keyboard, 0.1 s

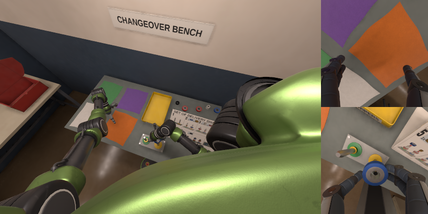R -25 811 159, 0 100 0, 96 0 28, 48, tips 0 -32 145, 12 32 146, -12 33 146. L -416 858 378, 0 100 0, 37 0 -93, 126, tips 0 75 145, 12 -74 147, -12 -74 147. Base. Head -22 62. Camera 981, 0 88 47, 100 0 0

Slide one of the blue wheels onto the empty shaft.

R> d1 f4 s3 x15
